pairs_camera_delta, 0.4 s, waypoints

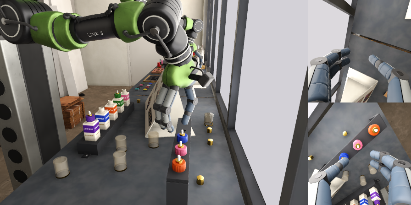R 53 45 497, -5 96 28, -74 15 -66, 45, tips 0 -32 146, 12 31 146, -12 30 147. L 243 -211 1243, 36 91 23, -93 34 12, 40, tips 0 29 146, 12 -28 147, -12 -28 147. Base. Camera 377, -2 -95 -32

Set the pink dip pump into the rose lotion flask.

R: position x=+13 y=+18 z=-5 rotation rx=-0.4 ry=+2.6 rz=-0.4 grip=+1 thumb thumb_x=+0 thumb_y=+0 thumb_z=+0 index index_x=+0 index_y=+1 index_z=+1 middle middle_x=+0 middle_y=+0 middle_z=+0 | L: position x=-1 y=+0 z=+0 grip=+1 thumb thumb_x=+0 thumb_y=+0 thumb_z=+0 index index_x=+0 index_y=+0 index_z=+0 middle middle_x=+0 middle_y=+0 middle_z=+1 | base forward=+0 left=+0 turn_left=+0.0
